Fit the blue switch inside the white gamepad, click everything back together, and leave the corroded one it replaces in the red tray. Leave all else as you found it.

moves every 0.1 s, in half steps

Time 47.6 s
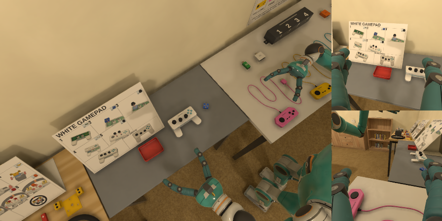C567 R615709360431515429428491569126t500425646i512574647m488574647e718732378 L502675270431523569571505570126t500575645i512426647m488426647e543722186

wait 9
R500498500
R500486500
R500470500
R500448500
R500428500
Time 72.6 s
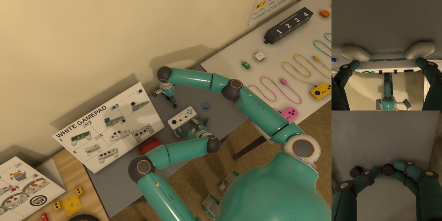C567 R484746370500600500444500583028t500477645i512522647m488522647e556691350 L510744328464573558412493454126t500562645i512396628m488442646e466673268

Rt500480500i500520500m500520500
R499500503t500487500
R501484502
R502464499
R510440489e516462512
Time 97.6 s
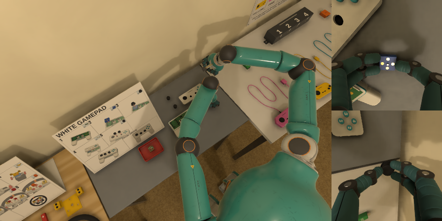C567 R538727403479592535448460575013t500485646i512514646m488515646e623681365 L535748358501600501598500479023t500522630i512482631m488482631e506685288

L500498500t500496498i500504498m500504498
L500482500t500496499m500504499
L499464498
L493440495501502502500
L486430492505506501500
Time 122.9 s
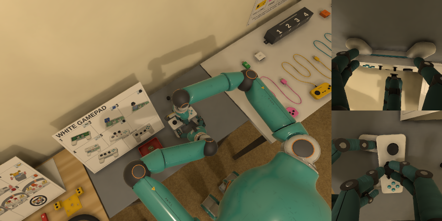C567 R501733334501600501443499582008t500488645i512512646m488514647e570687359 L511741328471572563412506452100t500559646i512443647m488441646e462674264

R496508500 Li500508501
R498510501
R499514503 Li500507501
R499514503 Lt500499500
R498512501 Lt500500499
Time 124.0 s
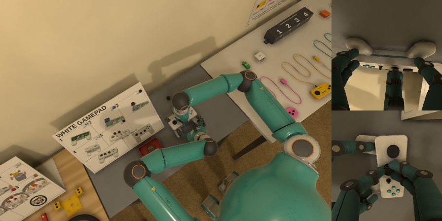C567 R501736334500600502442498582008t500488645i512512646m488514646e570689359 L511741328471572563412506452100t500559646i512443647m488441646e462674264

R498524501t500517492i500488495m500484493
Rt500519491i500486494m500482493 Lt500502500
Rt500522489i500484493m500482493 Li500503501
R499514503
R499508503
R499500503 Li500502501
R499496503 Lt500503500
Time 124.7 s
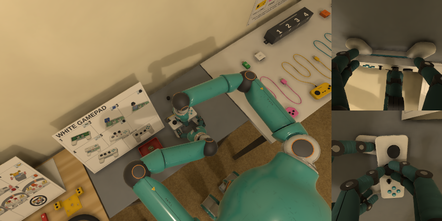C567 R501736334500600502443498582007t500489645i512511646m488514646e570689359 L511741328471572563412506452100t500559646i512442647m488441646e462674264

R497496502
Rt500519490i500485494m500483493 Li500502500
Rt500521489i500484493m500481492
R499496503 Li500501500
R499498503t500517492i500488495m500486494 Lt500504499
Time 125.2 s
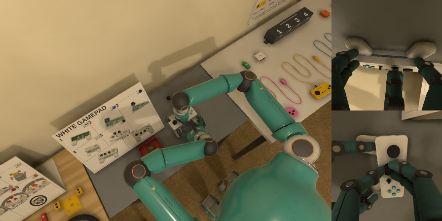C567 R501736334500600502443499582007t500488645i512511646m488514646e569689359 L511741328471572563412506452101t500559646i512442646m488441646e462674265

R499500503t500506498i500496499m500495499 Li500500501
R498502501t500499500i500501500m500501500
R498504501t500498500i500502500m500502500
Rt500497499i500503499m500503499 Lt500505500
Rt500497499i500504499m500504499
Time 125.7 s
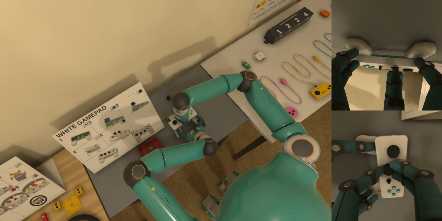C567 R501736334500600502443498582013t500485645i512514646m488517646e569689359 L511741328471572563412506453101t500560645i512443647m488441646e462674264

Rt500491500i500509500m500508500 Li500499500
Rt500493500i500509500
R499500503i500506501m500503501 Li500498500
R499486503t500498500i500502500
R498470508m500499500
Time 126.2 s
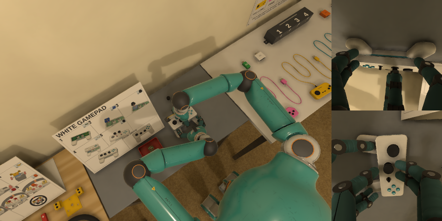C567 R501735334500600502442499582028t500477645i512522646m488523647e569689359 L511741328471572563412506452101t500559646i512442647m488441646e462674264

R491466536
R482470568 Lt500506499i500497500
R469482590
R460492595
R450502594498500501500e468486481
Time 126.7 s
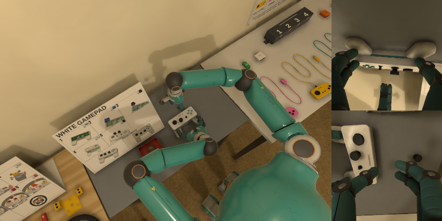C567 R494728354500600501443499582028t500477645i512522646m488522647e567685358 L511741328471572563412506452103t500561645i512441646m488441646e462674264

R446510590498500501500 Lt500505500
R449524579500500500500 Li500498501
R458542564
R474544538 Lt500503500i500499501
R487540514 Lt500502500
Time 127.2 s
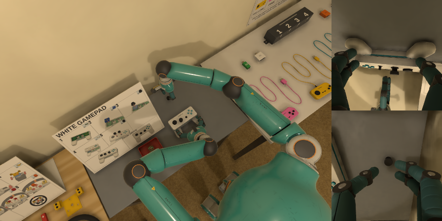C567 R484736370501600500443501582028t500477645i512522646m488522647e555685350 L511741328471572563412506452106t500563645i512439647m488441646e462674265

R496526505 Lt500497501i500502501m500502501
R498510501 Lt500492501i500505501m500505501
Lt500491501i500506501m500506501
Lt500491501
R498506501
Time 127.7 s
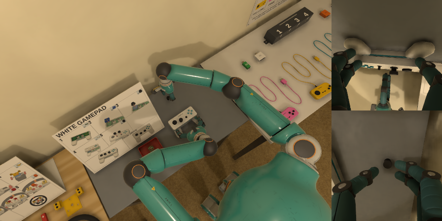C567 R484738370500600501443500582028t500477645i512522646m488522647e556687350 L510742328470572563412505452102t500561645i512437646m488446648e462674264

R498516501498500501500 Li500508501
R498528501 L501526497497502495500
R498532501 Lt500493501i500507501m500499500
R498532501 Lt500494501i500506501m500498500
R498520501 Lt500495501m500497499
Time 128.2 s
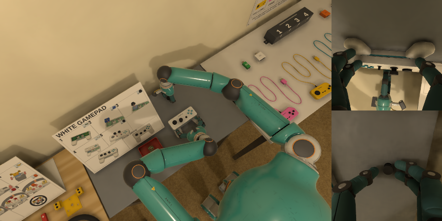C567 R484745369500600500443500582028t500477645i512522646m488522647e556690350 L510742328470572563412505452103t500561645i512437646m488446648e462674264

Lt500496501i500505501
Lm500498499
Lt500497501i500504501m500498500
R499502503t500503501i500497501m500495500
Rt500504501i500496501
Rt500505500i500496500m500495500 Lm500499500
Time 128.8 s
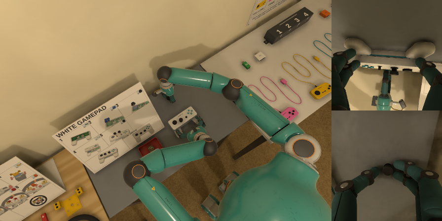C567 R484745370500600500443500582024t500479646i512520647m488519647e556691350 L511742328470572563412505452105t500562645i512438646m488442647e462674264

Rt500506500i500494500m500494500 Lm500501500
Rt500506500i500494500m500495500 Lt500495501i500505501
Rt500505500i500495500m500494500 Lt500494501m500502500
Ri500494500m500497500 Li500506501
Rt500502499i500499499m500498499
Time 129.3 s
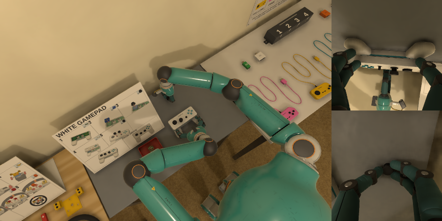C567 R484745370500600500443500582012t500485646i512514647m488514647e556691350 L511742328470572563412505452104t500562645i512438646m488444647e462674264

Rt500511496i500493497m500492497 Lt500495501i500505501
Rt500519491i500487494m500486494 Lm500499500
R498500501t500521490i500485494m500484493 Lt500496501i500504501
R498486501i500484493m500483492
R500466500m500483493 Lt500497501m500499500
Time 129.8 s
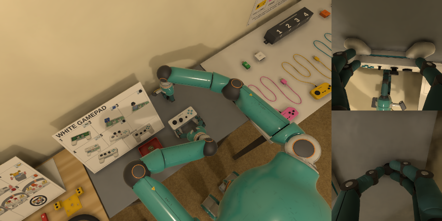C567 R484743369500600500443500582008t500488645i512513646m488513646e556690350 L511742328470572563412505452104t500562645i512438646m488443647e462674264

R506442494
R513430483 Lm500499500
R532448460e538476529
R549478437e560492539 Lt500496501
R562496424t500521489i500483493m500482492 Lt500495501i500505501m500501500
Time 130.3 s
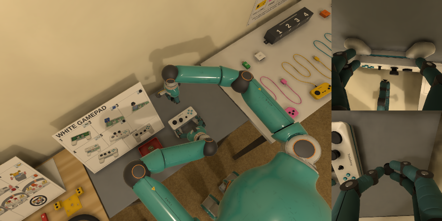C567 R490730361499600501443499582008t500488645i512513646m488513647e564684356 L511742328470572563412505452105t500562645i512438646m488442647e462674264

R565500421t500522488i500482492
R563504422
R559504426t500522489
R546510443
R527516466e518504508 Lt500496501i500504501
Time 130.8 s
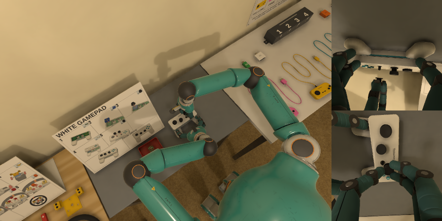C567 R507731340499600501442499582008t500488645i512513646m488513647e577687362 L511742328470572563412505452104t500562645i512438646m488443647e462674264

R512516484 Lm500499500
hold
hold
R498504501502500499500
R500506500
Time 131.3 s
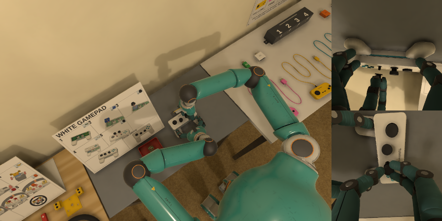C567 R508732339500600501443499582008t500488645i512513646m488513647e577687363 L511742328470572563412505452105t500562645i512438646m488443647e462674264

R500508500502500499500 Lt500495501i500505501m500501500
R499512503
R498512501
R498512501
R498512501 Lt500496501i500504501
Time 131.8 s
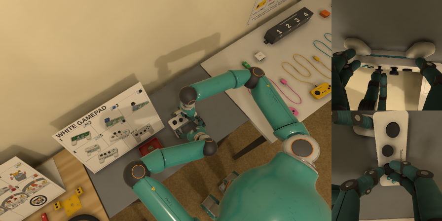C567 R508735339500600502443499582008t500488645i512513646m488513647e577688363 L511742328470572563412505452104t500562645i512437646m488443647e462674264

R499510503 Lm500499500
R498506501t500521489m500481491 Lt500497501
hold
hold
Lt500496501
R499502503 Li500505501
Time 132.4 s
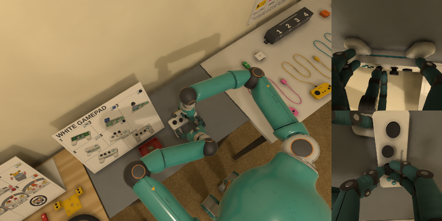C567 R508736339500600502443499582008t500488645i512513646m488513646e577689363 L511742328470572563412505452105t500562645i512438646m488443647e462674264

R499508503 Lm500501500
R499514503 Lt500495501
R498518501
R498524501500500500500
Lt500496501i500504501
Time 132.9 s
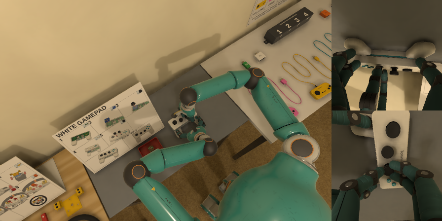C567 R508737339499600502443498582008t500488645i512512646m488512646e578690363 L511742328470572563412505452104t500562645i512438646m488443647e462674264

Lm500499500
R499514503
R499508503 Lt500497501
R499502503
R498496501t500522489m500483493 Lt500496501
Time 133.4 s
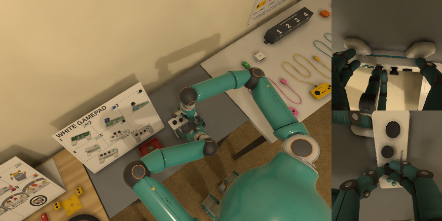C567 R508737339500600502443498582008t500488645i512512646m488512646e578690363 L511742328470572563412505452105t500562645i512438646m488443647e462674264

R498496501
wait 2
R498500501t500512495i500491496m500491496 Lt500495501i500505501m500501500
R498502501t500500499i500499500m500499500
R498504501t500499500i500501500m500501500
Rt500498500i500502500m500503500 Lt500496501
Rt500497500i500504500m500504500 Li500504501m500499500
Rt500492500i500508500m500509500
Rt500483500i500518500m500518500 Lt500497501
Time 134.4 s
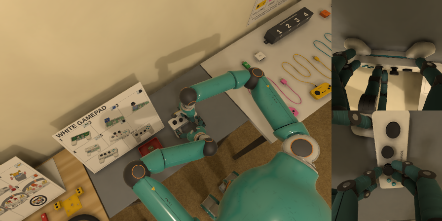C567 R508737339500600502443498582018t500482645i512517646m488518647e577690363 L511742328470572563412505452105t500562645i512438646m488443647e462674264

R499500503t500483500i500517500m500518500
R499486503i500512500m500512500 Lt500496501
R499468503 L500522496
R507448505502500503500m500501500 L500514496
R518434511507500508500 L500502496
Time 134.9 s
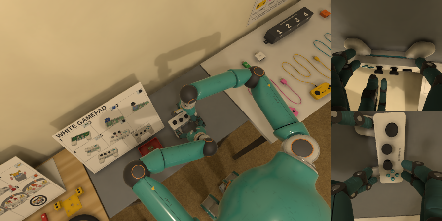C567 R508730339499600502443497582051t500465645i512534647m488534647e578686363 L510742328471572562412505453104t500561645i512437646m488442647e462674264

R532438519512500516500 L504484491t500496501i500505501m500501500
R545450525516500523500 L508464482500498496500t500496501i500504501
R553458527518500527500e592474518 L502446460502490492500t500501500i500501500m500498499
R549462525517498525500 L494442439499482487500m500498500
R533472518513498518500 L486446432498478485500i500499500
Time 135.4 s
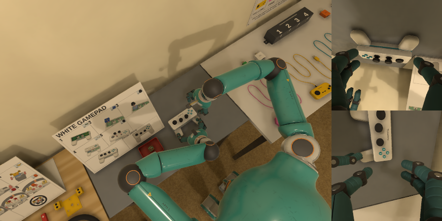C567 R519716346478596517445474580052t500465645i512534647m488534647e597679367 L511731319471575560416511447100t500559646i512442646m488442647e459667259

R523484512507500512500 L484452433498476485500
R511492507 L486462448500482488500
R504498502501500502500 L492476466500488493500
L494488482
L500496496499498498500
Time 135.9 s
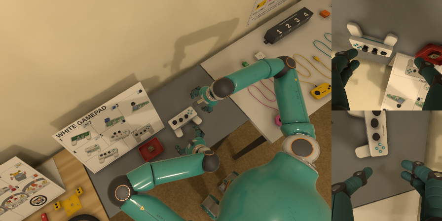C567 R522714347473594520447468578052t500465645i512534647m488534647e603678367 L507723307470577556425518436102t500560645i512441647m488441647e455661251

hold
hold
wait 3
R502500499
hold
R500500500
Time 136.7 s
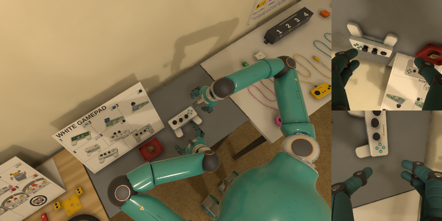C567 R522714347473594520447468578052t500465645i512534647m488534647e603678367 L507723307470578556426518436102t500560645i512441647m488441647e455661251

hold
hold
hold
hold
hold
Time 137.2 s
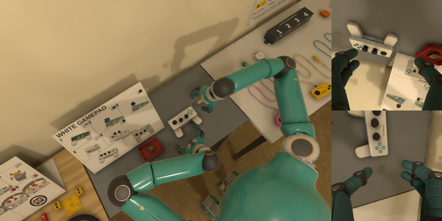C567 R522714347473594520447468579052t500465645i512534647m488534647e603678367 L508723307470578556426518436102t500560645i512441647m488441647e455661251

hold
hold
hold
hold
hold
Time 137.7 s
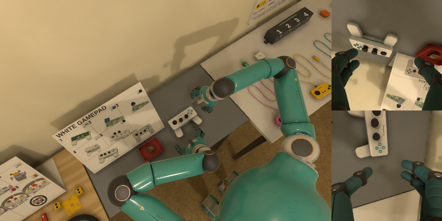C567 R522714347473594520447468579052t500465645i512534647m488534647e603678367 L508723307470578556426518436102t500560645i512441647m488441647e455661251

done
